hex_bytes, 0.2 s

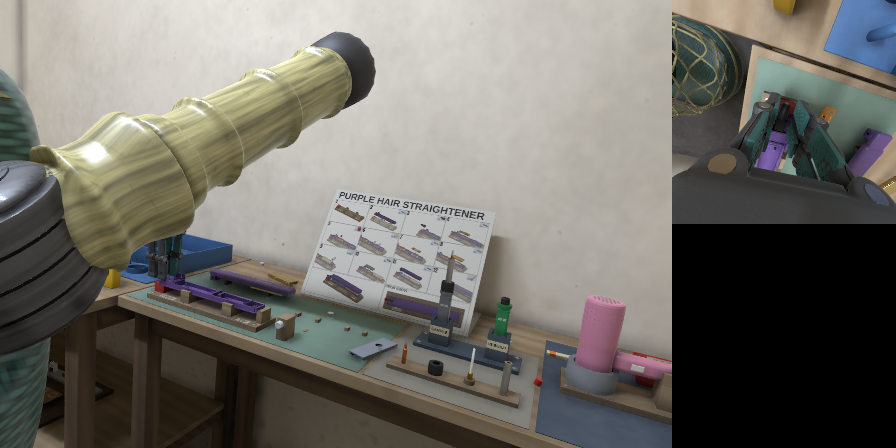R -361 306 1008, 1 100 -1, 45 0 89, 21. Base. Camera 368, 2 16 99, 99 -10 0

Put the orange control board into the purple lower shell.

80580676E800800800CF9800800800
